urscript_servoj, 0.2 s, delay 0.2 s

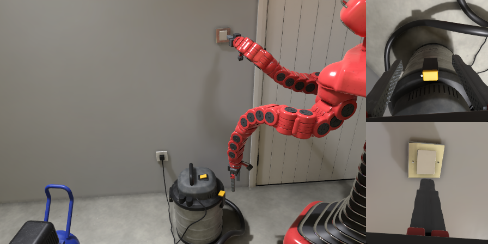R joints -3 33 -22 10 -79 -29 47, 790 -38 1206, 84 -55 0, 55 84 0, 0. L joints 59 33 -37 -16 22 -9 11, 523 259 479, 1 -5 -100, -28 96 -5, 80. Torso joints 466. Camera -230 1372 1622, 63 -61 -48, -72 -69 -7
servoj([-0.0451, 0.5677, -0.3891, 0.1666, -1.3835, -0.5024, 0.8145]) # right
rq_move(255) # right
servoj([1.0383, 0.5709, -0.6455, -0.2809, 0.3875, -0.1635, 0.1981]) # left
rq_move(0) # left
set_torso([0.466])

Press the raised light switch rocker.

servoj([-0.0918, 0.5953, -0.2947, 0.1194, -1.2851, -0.4610, 0.9031]) # right
